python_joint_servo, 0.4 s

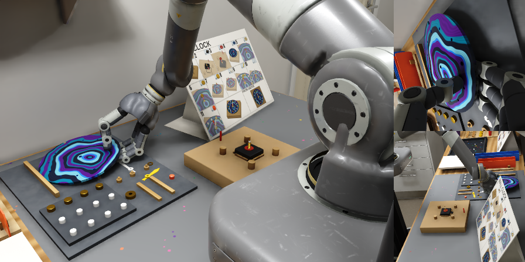R joints 9 61 -8 83 52 64 30, 734 31 49, 25 65 -72, -27 -67 -69, 10, tips 0 -6 167, 30 20 175, 0 28 176, -30 26 176. Torso joints 797. Base. Camera -107 379 529, 71 -55 -44, -62 -79 -1
arm.servo_j([0.149, 1.056, -0.134, 1.452, 0.903, 1.122, 0.527])
arm.gripper.move(0.010)
arm.move_thumb(0.000, -0.006, 0.167)
arm.move_index(0.030, 0.020, 0.175)
arm.move_middle(0.000, 0.028, 0.176)
arm.move_ring(-0.030, 0.026, 0.176)
torso.move(0.797)
base.move(0.000, 0.000, 0.000)

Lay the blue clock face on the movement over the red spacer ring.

arm.servo_j([0.228, 1.083, -0.079, 1.452, 0.924, 1.183, 0.420])
arm.gripper.move(0.000)
arm.move_thumb(0.000, 0.005, 0.164)
arm.move_index(0.030, 0.009, 0.173)
arm.move_middle(0.000, 0.018, 0.174)
arm.move_ring(-0.030, 0.017, 0.174)
